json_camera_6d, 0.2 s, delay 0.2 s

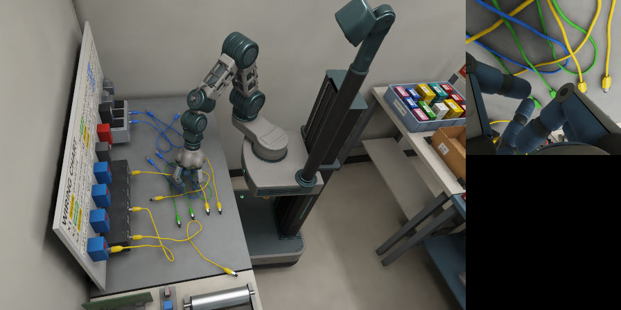R -169 105 1218, -13 85 51, 65 46 -61, 43, tips 0 -31 128, -24 0 98, 0 31 157, -31 0 157. Base. Camera 1916, 10 -63 -77
{"arm": {"position": [-0.169, 0.105, 1.218], "rotation": [0.753, -0.251, 0.608, 0.645, 0.462, -0.608], "gripper": 0.043, "thumb": [0.000, -0.031, 0.128], "index": [-0.024, 0.000, 0.098], "middle": [0.000, 0.031, 0.157], "ring": [-0.031, 0.000, 0.157]}, "base": [0.000, 0.000, 0.000]}

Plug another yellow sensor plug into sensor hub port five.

{"arm": {"position": [-0.114, 0.140, 1.211], "rotation": [0.470, -0.414, 0.780, 0.882, 0.194, -0.428], "gripper": 0.043, "thumb": [0.000, -0.031, 0.128], "index": [-0.023, 0.000, 0.098], "middle": [0.000, 0.031, 0.157], "ring": [-0.030, 0.000, 0.157]}, "base": [0.000, 0.000, 0.000]}
